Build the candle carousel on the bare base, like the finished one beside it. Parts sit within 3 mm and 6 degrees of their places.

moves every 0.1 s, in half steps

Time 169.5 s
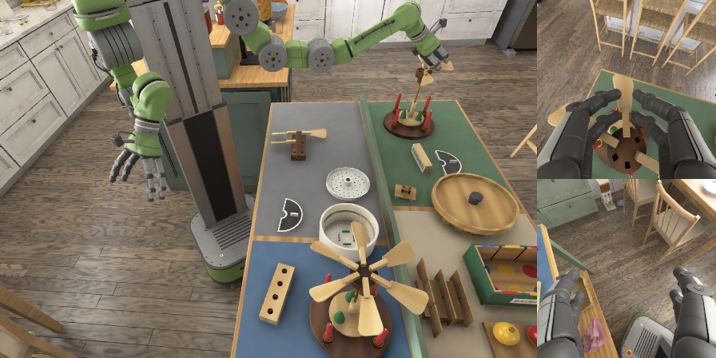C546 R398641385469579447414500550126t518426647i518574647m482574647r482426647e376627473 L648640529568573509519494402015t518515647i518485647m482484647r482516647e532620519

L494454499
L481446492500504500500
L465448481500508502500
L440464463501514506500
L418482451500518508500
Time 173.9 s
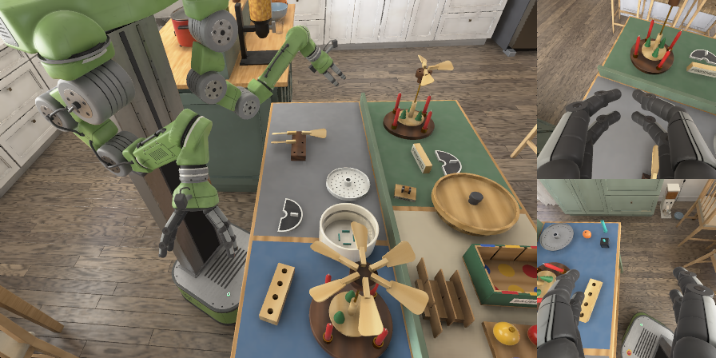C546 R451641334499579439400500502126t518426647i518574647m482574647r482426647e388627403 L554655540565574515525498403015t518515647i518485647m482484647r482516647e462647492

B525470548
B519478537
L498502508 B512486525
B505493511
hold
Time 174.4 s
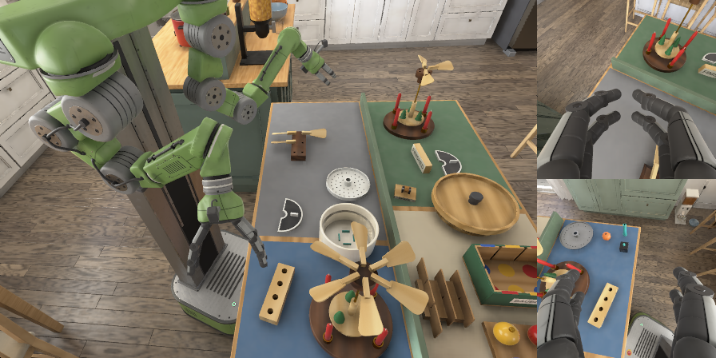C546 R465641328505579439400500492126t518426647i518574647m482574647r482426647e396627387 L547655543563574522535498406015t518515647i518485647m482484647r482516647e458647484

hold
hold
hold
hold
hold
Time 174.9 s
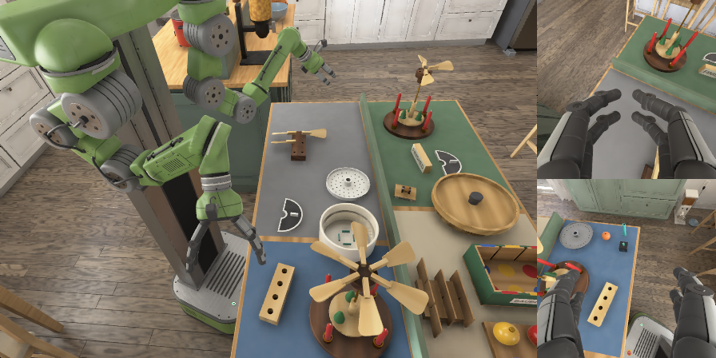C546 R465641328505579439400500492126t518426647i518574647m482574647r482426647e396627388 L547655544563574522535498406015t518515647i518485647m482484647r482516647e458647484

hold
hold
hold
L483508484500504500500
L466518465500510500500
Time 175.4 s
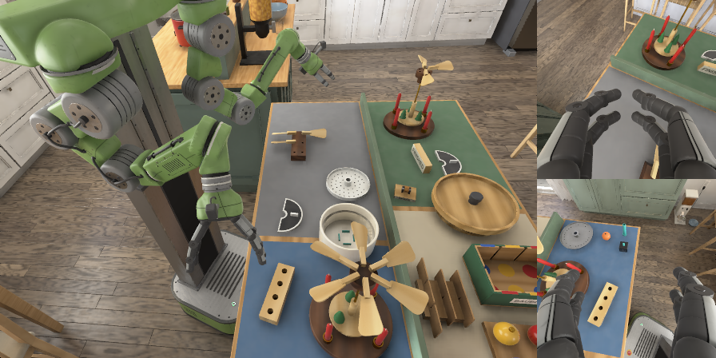C546 R465641329505579438400500492126t518426647i518574647m482574647r482426647e396627388 L544657541564574520533498405015t518515647i518485647m482484647r482516647e457648483

L452528447502514500500
L440536435502518502500
L433540427500520502500
L433540427500520502500
L435542430500520502500
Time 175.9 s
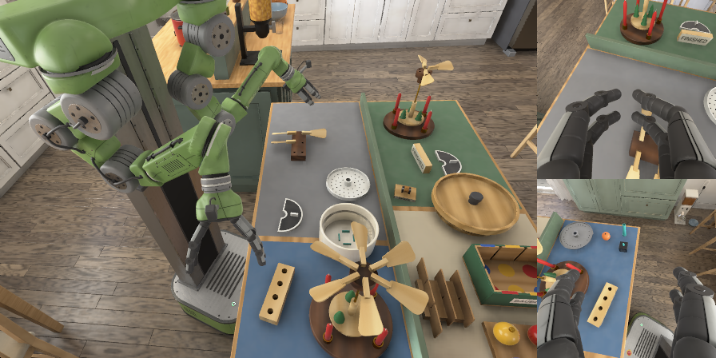C546 R464641328505579439400500492126t518426647i518574647m482574647r482426647e396627388 L528667523565575510516499401015t518515647i518485647m482484647r482516647e440650466

L435542430500522502500
L435542430500522502500
L435542430502520502500
Re500500502 L437542430502520502500e458488426
L442544435500520502500e469494432
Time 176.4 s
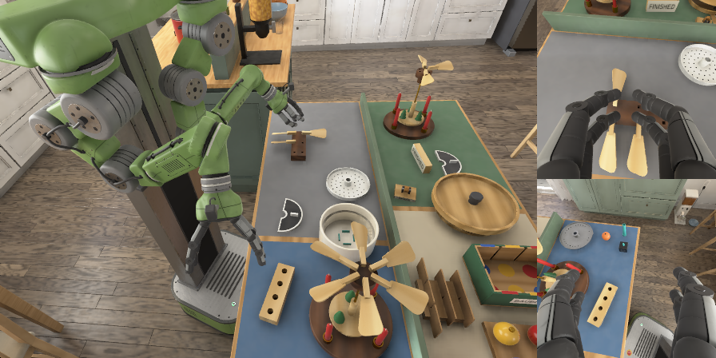C546 R464641328505579439400500492126t518426647i518574647m482574647r482426647e396627388 L511678503565576498497501400015t518515647i518485647m482484647r482516647e426646445

Re502504498 L459546453500514502500e482498449
L475546472500508502500
L490532490
L496520499
L500510502
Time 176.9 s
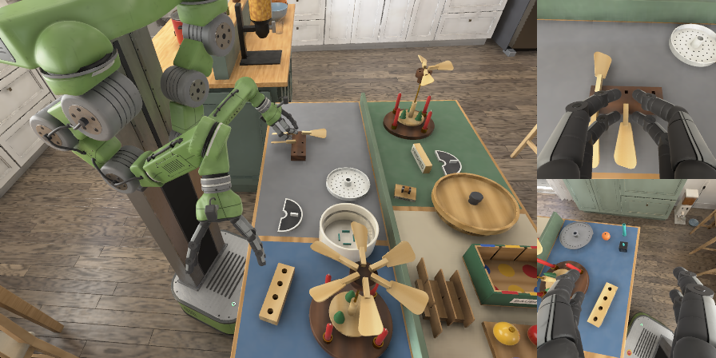C546 R464641328505579439400500492126t518426647i518574647m482574647r482426647e396627387 L506687497564576495492500400015t518515647i518485647m482484647r482516647e423645437

L500506500
hold
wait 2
L500500502
L500502502t500503500i500497500m500498500r500502500
L500518502r500503500
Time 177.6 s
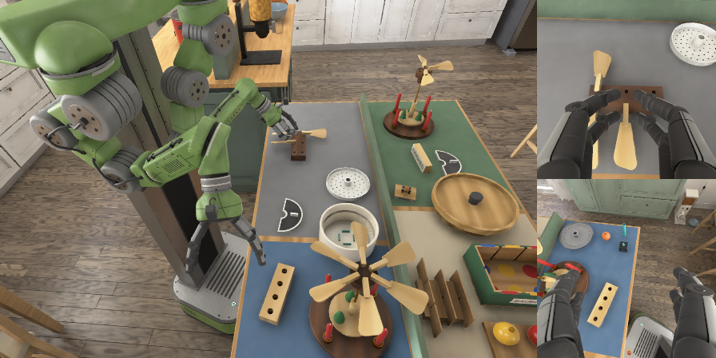C546 R464641328505579439400500492126t518426647i518574647m482574647r482426647e396627387 L506688497564577495492500400017t518517647i518483647m482483647r482517647e423645437

L500534502498500500500
L500532502
L500524502
L500516502
L500512502
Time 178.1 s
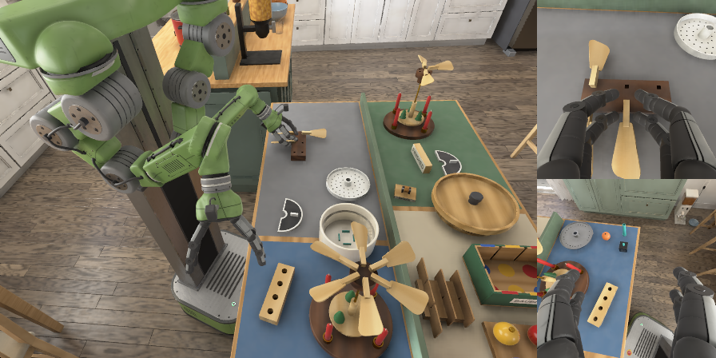C546 R464641328505579439400500492126t518426647i518574647m482574647r482426647e396627387 L506696497564576494491499400020t518518647i518482647m482482647r482519647e423646437

hold
L500502500
hold
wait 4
L500502502
hold
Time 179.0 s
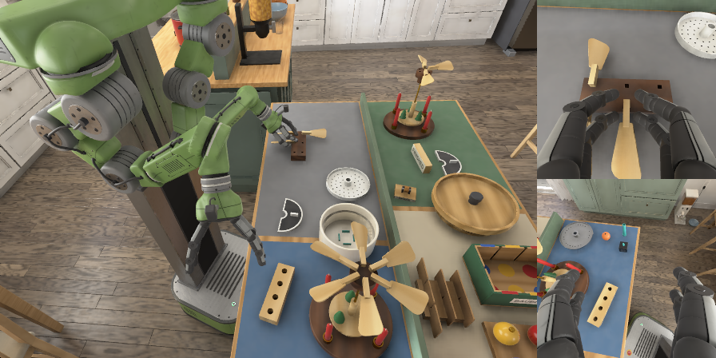C546 R464641328505579439400500492126t518426647i518574647m482574647r482426647e396627387 L506696497564576494492500400020t518518647i518482647m482482647r482519647e423646437

hold
hold
Lt500494500i500506500m500505500r500494500
hold
Lt500494500i500506500m500505500r500494500
Lt500494500i500506500m500506500r500494500
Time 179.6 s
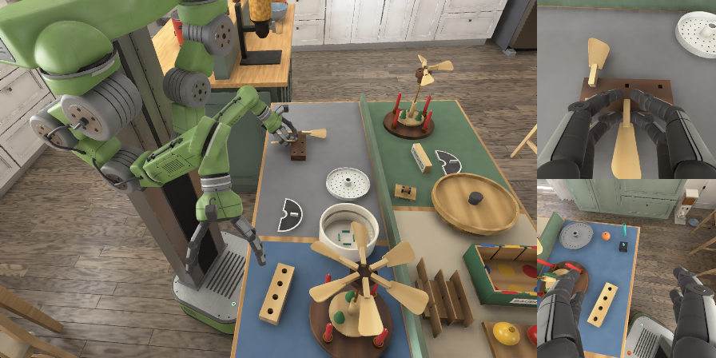C546 R464641328505579439400500492126t518426647i518574647m482574647r482426647e396627387 L506696497564576494492500400008t518512647i518488647m482487647r482513647e423646437

Lt500494500i500506500m500505500r500494500
Lt500494500i500506500m500506500r500497500
Lt500499499i500502499m500503499r500497499
Lt500497498i500505497m500508496r500492496
Lt500494497i500510495m500512494r500486494
Lt500493497i500510495m500513494r500486494
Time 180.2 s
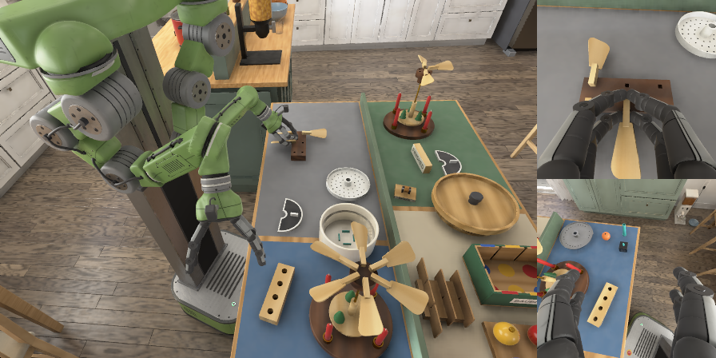C546 R464641328505579439400500492126t518426647i518574647m482574647r482426647e396627387 L506697497564576494492500400000t518506646i518494646m482489647r482511647e423646437

Lt500498499i500503499m500506498r500493497
Lt500499499
hold
L500488500
L500468500
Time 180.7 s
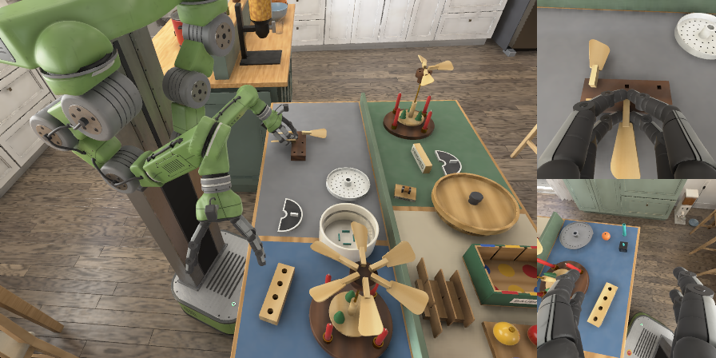C546 R464641328505579439400500492126t518426647i518574647m482574647r482426647e396627387 L506695497564576494491500400000t518507646i518494646m482489647r482511647e423646437

L502446502
L502428502500502502500
L519424506499506504500
L553428513500514508500
L578438520502514511500
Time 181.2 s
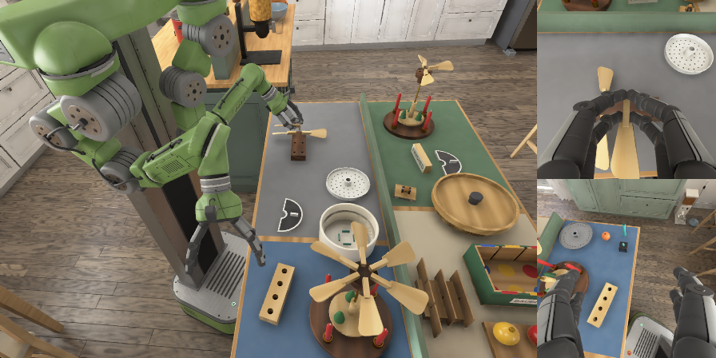C546 R464641328505579439400500492126t518426647i518574647m482574647r482426647e396627387 L513676499560579491485500401000t518507646i518494646m482489647r482511647e425647447

L589448524500508510500e568528618
L593450523500502510500e583518603
L592446519500496510500
L591442516500490508500
L589442514501488506500
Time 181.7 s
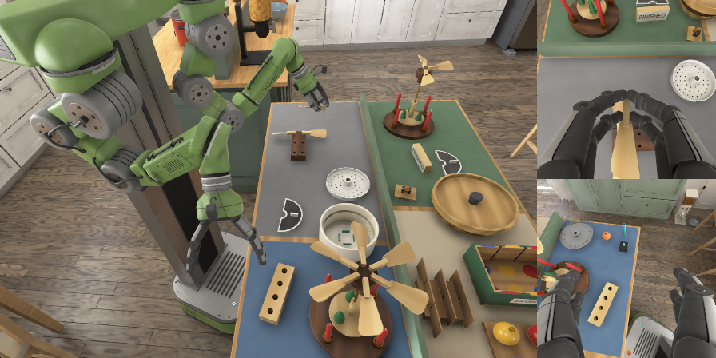C546 R465641328505579439400500492126t518426647i518574647m482574647r482426647e396627388 L539661505552585492488499401000t518507646i518494646m482489647r482511647e447650474

L587442516501490506500
L586442518501490506500
L588442518501490506500
L588442518501488506500
L588442518501488506500e600446531
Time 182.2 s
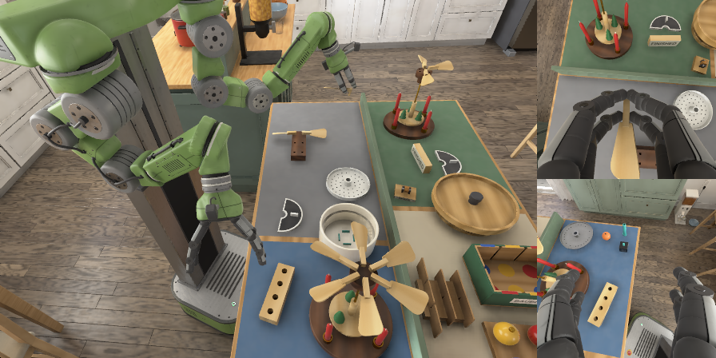C546 R465641328505579439400500492126t518426647i518574647m482574647r482426647e396627388 L563646510546589498498498400000t518507646i518494646m482489647r482511647e475637486

L588442518501490506500e600444529
L588444518501490506500
L588444518501490506500
L588450518501488504500
L592456519500488500500
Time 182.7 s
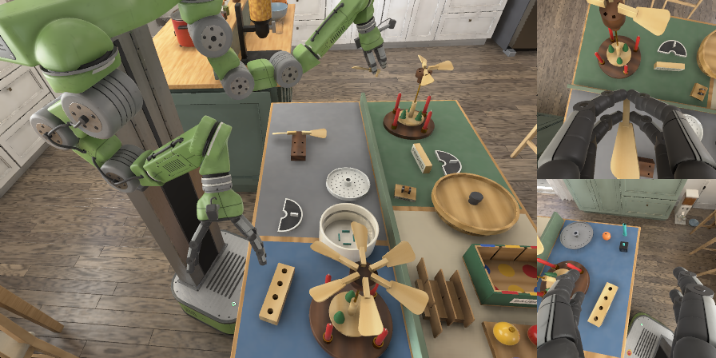C546 R465641328505579439400500492126t518426647i518574647m482574647r482426647e396627388 L589632515540592502508499400000t518507646i518494646m482489647r482511647e501618493

L596466522501490496500
L597478524502490492500
L599488524502488488500
L599492524503488486500
L597496524503490486500
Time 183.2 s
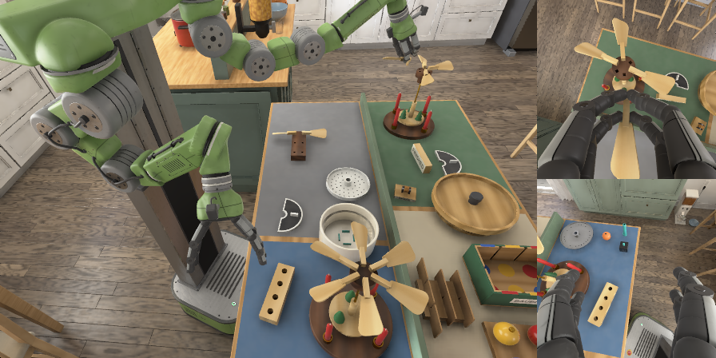C546 R465641328505579439400500492126t518426647i518574647m482574647r482426647e396627388 L617627522544589506517498402000t518507646i518494646m482489647r482511647e519601496

L593500523503490486500
L569514520504492489500
L531536510
L505544505
L497532504501500496500
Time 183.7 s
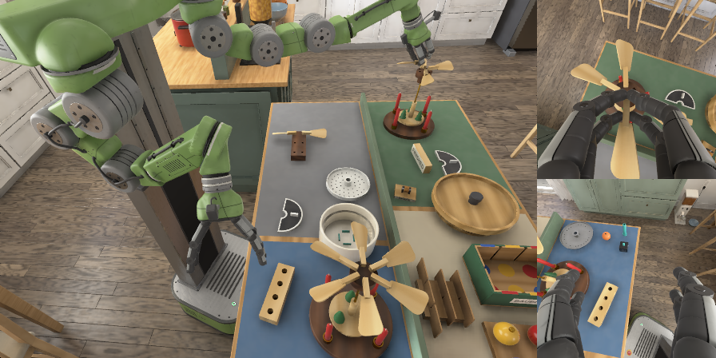C546 R465641328505579439400500492126t518426647i518574647m482574647r482426647e396627388 L629633525548587510522499402000t518507646i518494646m482489647r482511647e526592497

L498514502
L496508499
L496502499
hold
hold
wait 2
